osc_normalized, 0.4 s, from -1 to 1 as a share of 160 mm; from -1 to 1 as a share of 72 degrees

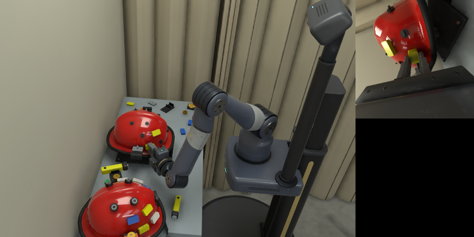R 500 79 119, 54 -83 -13, -4 13 -99, 21. Base. Camera 364 1165 1125, 2 -79 -61, -100 -6 5

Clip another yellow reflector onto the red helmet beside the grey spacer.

[-0.011, 0.030, 0.006, 0.000, 0.000, 0.000, 1.00, 0.001, -0.001, -0.001]
